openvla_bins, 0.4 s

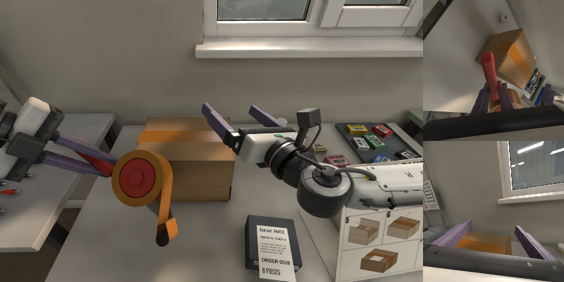R 48 -72 465, -43 -55 72, 88 -5 48, 125. L -227 53 424, 56 40 72, 52 -85 6, 22. Base. Head 0 43. Camera 575, 0 -73 -68

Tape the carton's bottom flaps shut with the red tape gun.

126 201 154 140 132 95 250 147 222 157 42 109 131 0 128 128 128 128 128
